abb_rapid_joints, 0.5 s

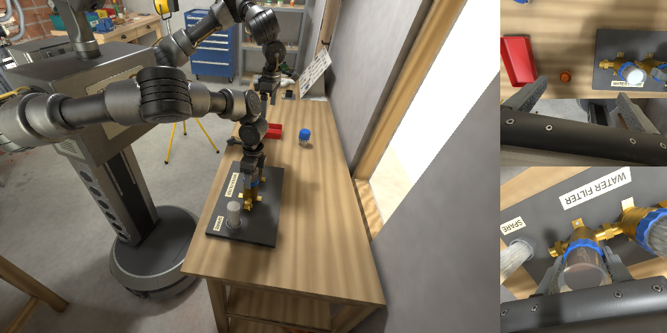R joints 107 -16 -123 68 -59 29 -6, 549 61 119, 0 0 -100, -5 100 0, 58. L joints 131 35 -125 102 -74 30 151, 519 308 278, 0 0 -100, 0 -100 0, 110. Torso joints 690. Base. Camera 742 -485 692, -26 70 -66, 93 37 4
T_ROB_R: MoveAbsJ [107.1,-15.9,-123.5,67.8,-59.5,29.2,-6.1], vmax, fine, tool0;
T_ROB_R: g_MoveTo 57.7;
T_ROB_L: MoveAbsJ [131.0,35.1,-125.1,102.4,-74.1,29.8,151.2], vmax, fine, tool0;
T_ROB_L: g_MoveTo 110.0;
Set_torso [689.6];
Set_base [0.0,0.0,0.0];

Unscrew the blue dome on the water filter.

T_ROB_R: MoveAbsJ [108.1,-15.9,-124.9,69.0,-57.1,29.7,-72.8], vmax, fine, tool0;
T_ROB_R: g_MoveTo 47.0;
T_ROB_L: MoveAbsJ [131.0,35.1,-125.1,102.4,-74.1,29.8,151.3], vmax, fine, tool0;
Set_base [0.1,0.0,0.0];
